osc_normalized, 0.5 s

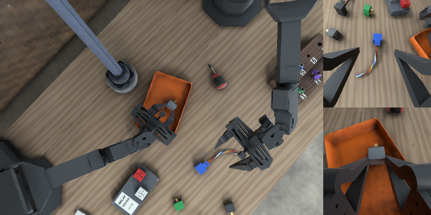R 185 35 829, -5 74 -68, 100 8 0, 27. L 403 53 901, -9 -66 -74, -100 9 3, 66. Camera 244 -32 1678, -9 6 -99, 70 72 -2

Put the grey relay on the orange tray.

[-0.004, -0.007, -0.016, -0.012, 0.005, 0.002, -0.64, 0.000, 0.000, 0.000, 0.000, 0.000, 0.000, -1.00]
